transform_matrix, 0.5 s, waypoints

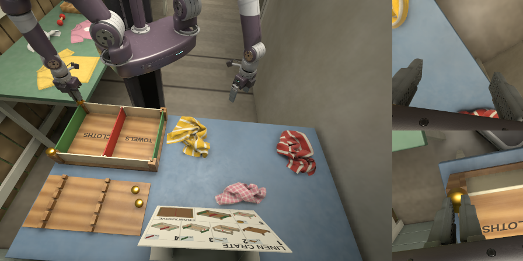R -95 -402 927, 0 0 -100, 70 71 0, 12. L 453 196 1023, 0 0 -100, 0 100 0, 94. Base. Camera 767 -408 1644, -38 40 -83, 66 75 6
right matrix: -0.712 0.702 -0.003 -0.095 0.702 0.712 -0.003 -0.402 0.001 -0.004 -1.000 0.927; gripper: 0.012
left matrix: -1.000 0.000 -0.001 0.453 0.000 1.000 0.001 0.196 0.001 0.001 -1.000 1.023; gripper: 0.094
base: 0.000 0.000 0.000

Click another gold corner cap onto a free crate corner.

right matrix: -0.712 0.702 -0.002 -0.095 0.702 0.712 0.001 -0.401 0.002 -0.001 -1.000 0.915
left matrix: -1.000 0.000 -0.002 0.453 0.000 1.000 0.001 0.197 0.002 0.001 -1.000 1.022
